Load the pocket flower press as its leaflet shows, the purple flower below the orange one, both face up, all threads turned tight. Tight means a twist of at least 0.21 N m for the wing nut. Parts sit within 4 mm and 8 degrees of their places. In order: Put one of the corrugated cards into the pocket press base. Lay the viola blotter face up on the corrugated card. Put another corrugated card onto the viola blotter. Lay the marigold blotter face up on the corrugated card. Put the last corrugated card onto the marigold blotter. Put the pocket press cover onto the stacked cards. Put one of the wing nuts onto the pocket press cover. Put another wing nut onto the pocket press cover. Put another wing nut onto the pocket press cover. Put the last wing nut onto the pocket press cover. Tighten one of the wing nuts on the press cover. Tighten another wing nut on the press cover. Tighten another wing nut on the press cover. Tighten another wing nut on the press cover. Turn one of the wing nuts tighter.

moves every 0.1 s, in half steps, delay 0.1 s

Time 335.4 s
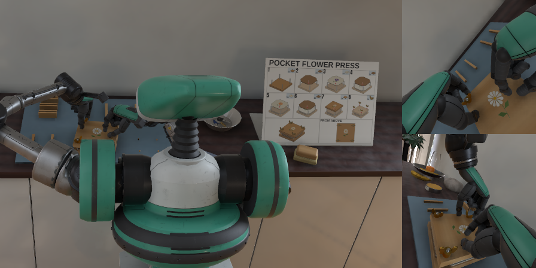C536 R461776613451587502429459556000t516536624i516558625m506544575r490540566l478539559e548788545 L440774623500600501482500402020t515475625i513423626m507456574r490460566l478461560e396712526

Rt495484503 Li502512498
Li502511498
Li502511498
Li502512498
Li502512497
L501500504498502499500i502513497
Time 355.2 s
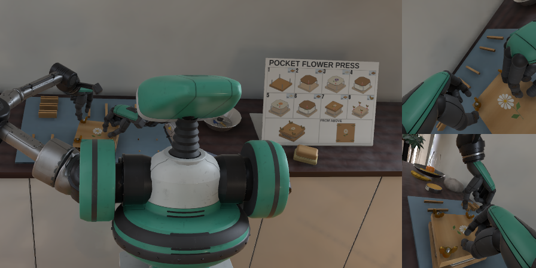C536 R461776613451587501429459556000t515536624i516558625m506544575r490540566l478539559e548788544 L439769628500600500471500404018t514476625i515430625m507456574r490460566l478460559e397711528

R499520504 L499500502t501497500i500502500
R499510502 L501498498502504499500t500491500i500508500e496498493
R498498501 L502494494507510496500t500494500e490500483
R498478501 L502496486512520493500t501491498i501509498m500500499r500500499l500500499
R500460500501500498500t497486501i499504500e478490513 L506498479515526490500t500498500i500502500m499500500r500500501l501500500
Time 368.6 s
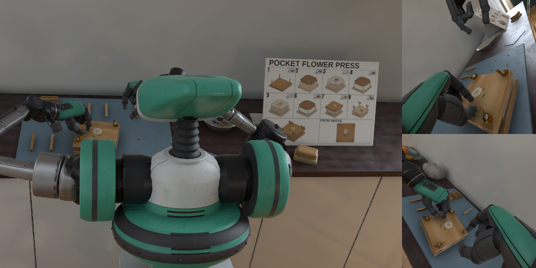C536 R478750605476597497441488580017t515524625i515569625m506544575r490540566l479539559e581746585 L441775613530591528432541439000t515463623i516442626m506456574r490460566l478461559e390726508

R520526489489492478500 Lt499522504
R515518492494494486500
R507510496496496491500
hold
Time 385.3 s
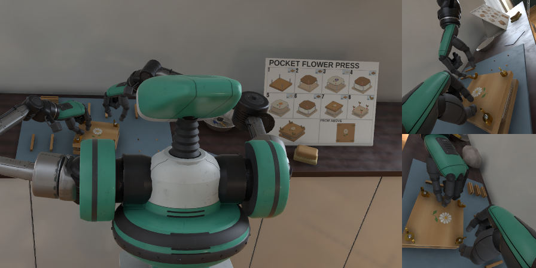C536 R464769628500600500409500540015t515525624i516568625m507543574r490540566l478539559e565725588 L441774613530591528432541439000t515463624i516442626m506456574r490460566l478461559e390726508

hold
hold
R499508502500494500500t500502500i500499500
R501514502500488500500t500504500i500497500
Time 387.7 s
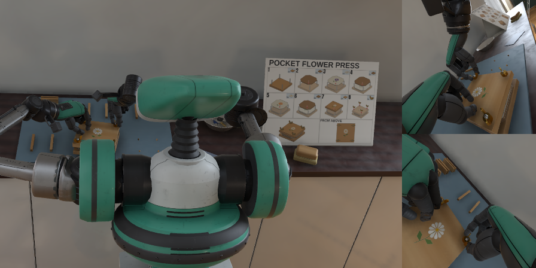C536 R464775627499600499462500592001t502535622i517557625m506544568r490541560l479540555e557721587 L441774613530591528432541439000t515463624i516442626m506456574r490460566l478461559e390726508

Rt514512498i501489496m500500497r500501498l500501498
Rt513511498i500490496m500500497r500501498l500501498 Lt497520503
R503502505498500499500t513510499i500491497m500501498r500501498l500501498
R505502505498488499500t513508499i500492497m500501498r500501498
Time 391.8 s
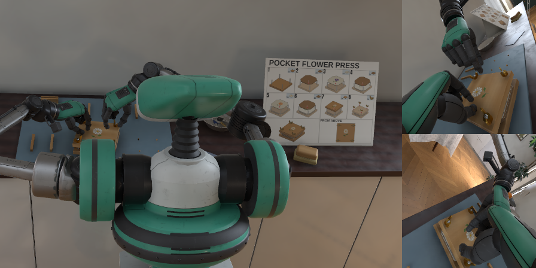C536 R465768614486599508414492449015t515526624i515568625m507543575r490540566l478539560e563733587 L441774613530591528432541439000t515463624i516442626m506456574r490460566l478461559e390726508

R499502487504464501500
R497504487504464501500
R499504487506464502500
R497502487503464503500
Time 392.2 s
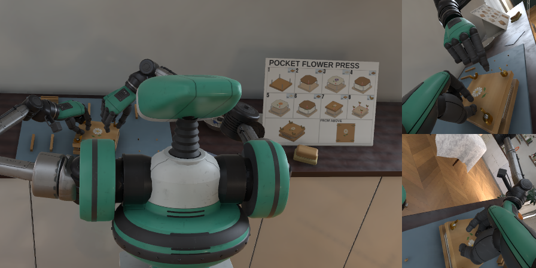C536 R465768610483598507431493428015t515526624i515568625m507543575r490540566l478539560e558734586 L441774613530591528432541439000t515463624i516442626m506456574r490460566l478461559e390726508

R497502487503464503500e472488495
R499504487504464501500e472480495
R499502487504464501500e472476495 Lt497520502
R499502487504464501500e471476494
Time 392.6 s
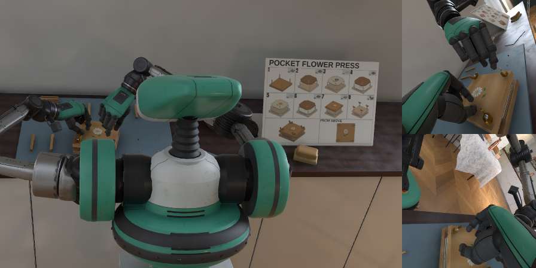C536 R465769607479598505454495411015t515526624i515568625m507543575r490540566l478539560e552732585 L441774613530591528432541439000t515463624i516442626m506456574r490460566l478461559e390726508

R499502489506464502500e471478492
R499502489506464502500e470478490
R499502489504466501500e472480488
R498502491502474501500e475488491
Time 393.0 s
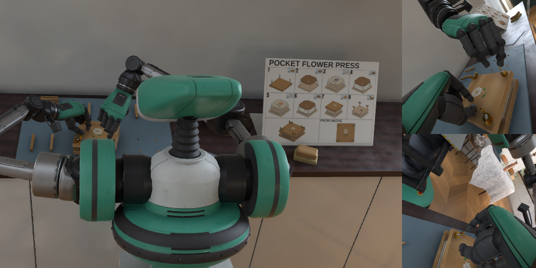C536 R465769604476597503480498402015t515526624i515568625m507543575r490540566l478539560e546727583 L441774613530591528432541439000t515464623i516442626m506456574r490460566l478461559e390726508

R498502493502482501500e483496493
R498502499500490500500
hold
hold
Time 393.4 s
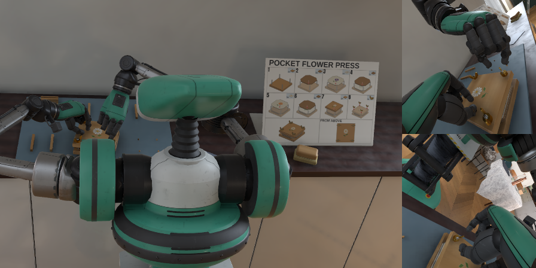C536 R464769602475597501494500400015t515526624i515568625m507543575r490540566l478539560e542725582 L441774613530591528432541439000t515464623i516442626m506456574r490460566l478461559e390726508

hold
R499516502t500504500i500496500
R500530500
R500534500t500501500i500498500
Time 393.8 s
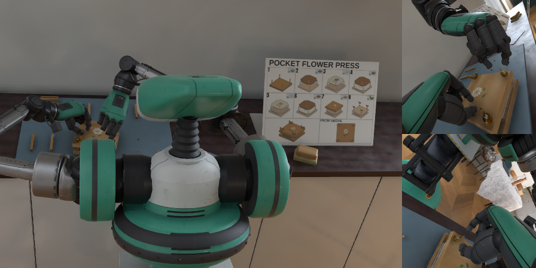C536 R465771602475597501495499400012t515528624i515566625m507543575r490540566l478539560e542727582 L441774613530591528432541439000t515463623i516442626m506456574r490460566l478461559e390726508

R499528502500502500500t500505499i500495499m500500499r500500499l500500499 Lt498519504
R499516502500514500500t500501500i500499500r499500500l501500500
R499506502500528500500t500503501i500497501r499500500e545502518
R500502500500534500500i500497501r500500501 Lt498520503
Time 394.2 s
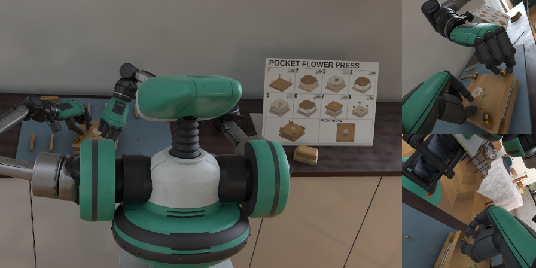C536 R465776602475597502490500400007t515531624i515562625m507543574r490540566l479539559e544729582 L441774613530591528432541439000t515463624i516442626m506456574r490460566l478461559e390726508

R500502500500536500500t499504500i500495500m500500501
R498500499498536499500t500505498i501494498r501500500
R500502500498536499500t502513495i502487495m500500497r500500497l500500498
R500502500500536500500t503517494i503483493
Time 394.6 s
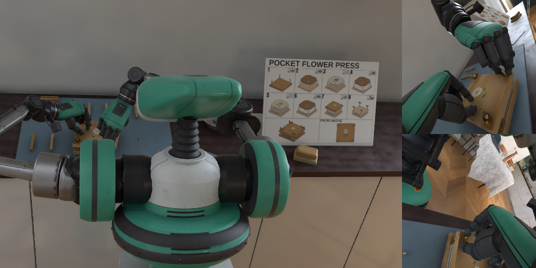C536 R465776601478597509462500408005t513532624i516559625m507543574r490540566l479539560e557730586 L441774613530591528432541439000t515463624i516442626m506456574r490460566l478461559e390726508

R500500500500536500500t504518494i503483493m500500497r500500497l501500497e542492507 Lt497521503
R500500500500536500500t507521493i504480492m500500497r500500497
R500500500500536500500t508521493i503480491m500500497r500500497l501501497
R504502501500536500500t508514495m500500497r500500497
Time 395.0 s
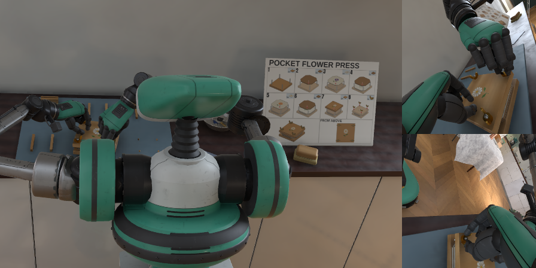C536 R464776601480597514441499419000t509540621i519556625m507543570r490540563l479539557e563729587 L441774613530591528432541439000t516463624i516442626m506456574r490460566l478461559e390726508

R503504503500536500500t508512496i497489495m500500497r500500497l500500498e532482505
R503504503501536498500t509509497i497492497m500500497r500501497l500500498
R503502505501534498500t510506499i497494498m500500497l500500498 Lt497522502
R502502507500522500500t511503500i498497499m500500497r500501498l500501498 Lt497522502
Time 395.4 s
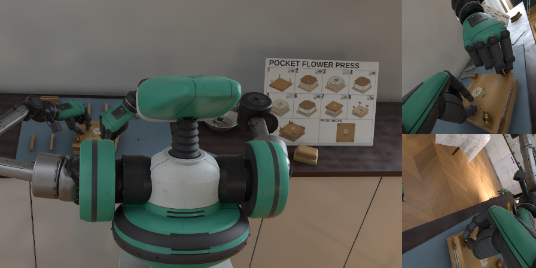C536 R464776600484597519422499437000t504543621i519550623m507543566r490540559l479540554e569725588 L441774613530591528432541439000t515462624i516442626m506456574r490460566l478461559e390726508

Rt511499502i498500500m500501498
Rt513497502i499502500r499501499l500501499 Lt497522503
Rt513495503i499504501m500501501l500501500
R501502511502498499500t513493503i499505502m500500503r500501502l500500502
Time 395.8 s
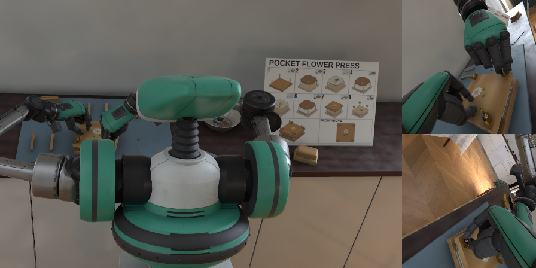C536 R464776600486597519417499444000t503543620i518551623m507545564r490542557l478541552e571724588 L441775613530591528432541439000t515463623i516442626m506456574r490460566l478461559e390726508

R503502513502486499500m500499504r500500503l500499503
R502502515500474500500t512494503 L498520499
R502502515500468500500m500500502r500499502
R503502513502464501500t510494503l501500501 Lt498522504
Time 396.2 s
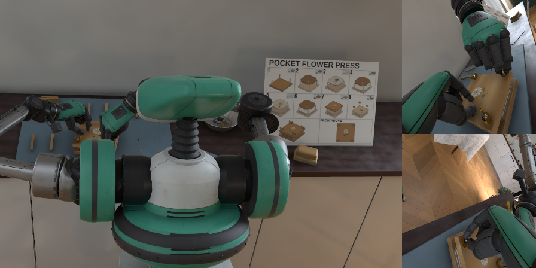C536 R464775600483597517427499431000t504542621i518551623m507544568r490541560l478540554e567727588 L441775613530591528432541439000t514463623i516442626m506456574r490460566l478461559e390726508

R501502513502464501500t508493503i498507502m500500502r500500502l501500502e472508496
R501504513499466502500t507492503i498508502m500500504r500500503l501499503e470506496
R499504510499464502500t506485504i497514502m499500506r500501503l500498503
R499500510500466500500t508489504i498509502r500500502l500499503 Lt499521503
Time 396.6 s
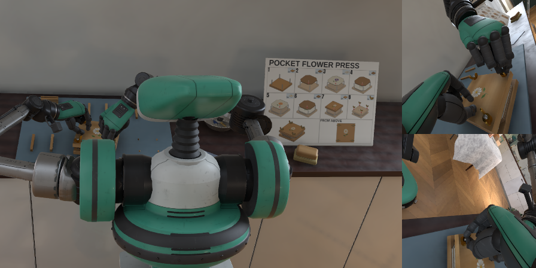C536 R465775601478597512448499415000t509542621i516558625m506544572r490541563l479539558e561729587 L441774613530591528432541439000t514463624i516442626m506456574r490460566l478461559e390726508

R499494510501480498500t508481504i498511501m500500502r500500502
R502486509t507477503i499507500
R504478507t507476503r500499501
R501474504500498500500t504486500r500499501 Lt498523503
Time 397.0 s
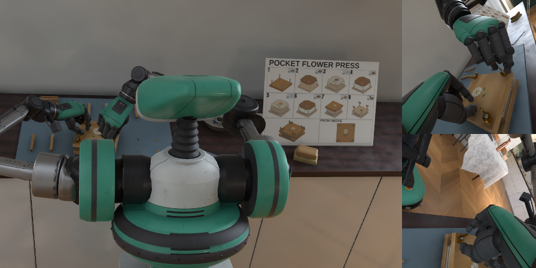C536 R465772602478597511455500411018t516524625i515568626m506544574r490541565l479539559e558728587 L441774613530591528432541439000t515463624i516442626m506456574r490460566l478461559e390726508

R498482501t498502500
Rt496507500i500499500 L500520500
Rt497508500
hold
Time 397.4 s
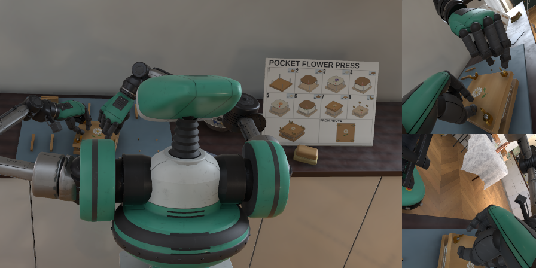C536 R465769602478597511456500410019t515523625i515569626m506544574r490540566l479539559e558727587 L441774613530591528432541439000t515464624i516442626m506456574r490460566l478461559e390726508

R499500504t500504500i500496500 L499518498
R499496504498506501500t500508500i501494500 L499510498
R498492506493512502500t500506500i501494500 L498498499
R498494508491520504500t500506500i501494500 L498476499t498521502
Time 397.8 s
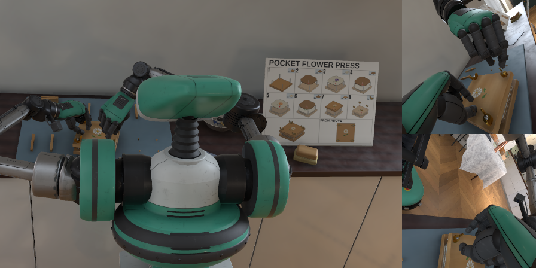C536 R465769602477597510453498411010t515529625i515564626m506544574r490540566l479539559e559727587 L441774613530591527432541439001t515466625i516442626m506456574r490460566l478461559e390726508

R497498510488528505500e524502504 L497462495498496501500t498519501i499497500
R497500510486532505500t501509498i501492498m500500499r500500499 L498464491493486504500t500508499i499491500
R499500510486534506500t500503500i500498500m499500500r500500501 L501478488488478507500t501495499i499489500
R499502510486534506500t500505498i500495498r499500500 L500494485485474508500t502490499
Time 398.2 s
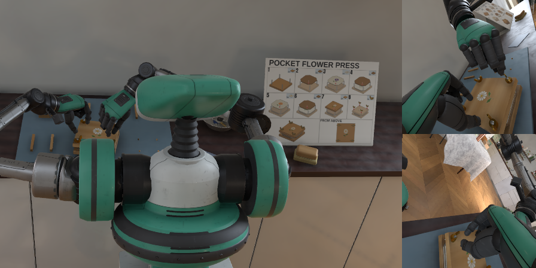C536 R464768604476597506437489423000t516536624i517556625m506544574r490540565l479539559e563727588 L440767612527593525436537433024t513486626i515437626m506456574r490460566l478461559e390725505

R499502512486534506500t499499500i499502500m500500501r500500501 L500500485485472508500t502491499
R497502512486532506500 L500504485485470508500t501495499i500499500
R499500510485532508500i499503501e531506500 L498504483485470508500
R499500510485534508500i500501501e533502501 L498504483483470510500
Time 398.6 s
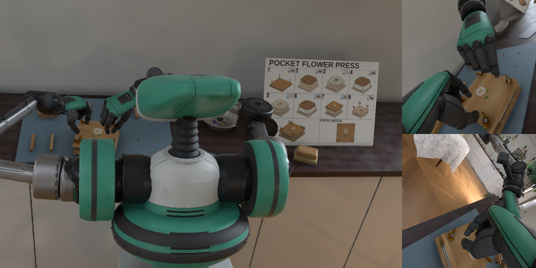C536 R463768607471596502419477446000t515537624i516558625m506544575r490540566l479539559e571730588 L440768608515597518452523415016t515475625i515431626m506456574r490460566l478461559e389724501

R499500510486534506500 L498504485483470510500
R497502510486534506500 L498506485485472508500
R497500510486534506500 L497504487485472508500
R499502510486532506500 L500504485485472508500
